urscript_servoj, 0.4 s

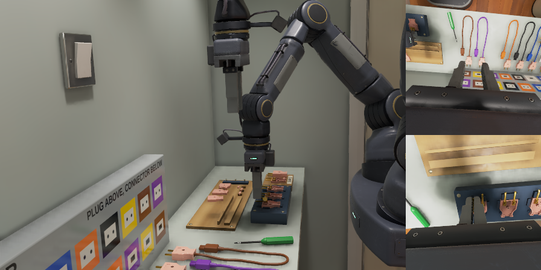R joints -26 46 8 102 -32 47 56, 410 9 66, 0 0 -100, 1 -100 0, 2. L joints -15 7 -9 87 -19 88 7, 413 269 326, -1 0 -100, 0 100 0, 30. Torso joints 514. Base. Camera 269 1054 417, 25 -95 -18, -97 -25 -5
servoj([-0.4470, 0.8063, 0.1368, 1.7850, -0.5528, 0.8237, 0.9795]) # right
rq_move(250) # right
servoj([-0.2589, 0.1298, -0.1636, 1.5227, -0.3238, 1.5323, 0.1155]) # left
rq_move(186) # left
set_torso([0.514])
set_base([0.000, 0.000, 0.0000])

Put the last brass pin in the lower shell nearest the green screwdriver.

servoj([-0.4472, 0.8135, 0.1322, 1.7915, -0.5577, 0.8109, 0.9830]) # right
rq_move(255) # right
set_base([0.000, 0.000, 0.0001])
